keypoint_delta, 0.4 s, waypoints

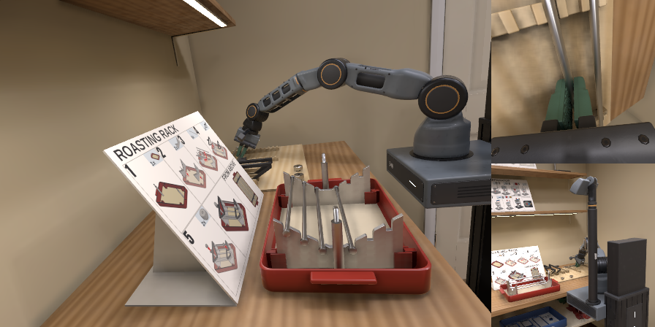R -64 302 1198, -49 87 7, -86 -50 11, 7. Base. Camera 332, -4 28 96, 99 14 0

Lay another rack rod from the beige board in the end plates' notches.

R530420398511503499522513498 B500500500
